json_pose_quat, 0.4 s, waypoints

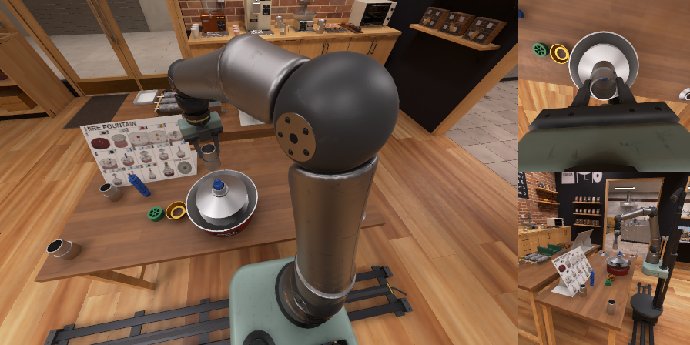R 440 233 319, 1 0 -100, 26 -97 0, 46. Base. Camera 8 138 710, 63 -10 -77, -16 -99 0
{"arm": {"position": [0.440, 0.233, 0.319], "rotation": [0.000, 0.991, 0.131, 0.003], "gripper": 0.046}, "base": [0.000, 0.000, 0.000]}

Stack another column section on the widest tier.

{"arm": {"position": [0.394, 0.225, 0.324], "rotation": [0.000, 0.991, 0.131, 0.001], "gripper": 0.036}}
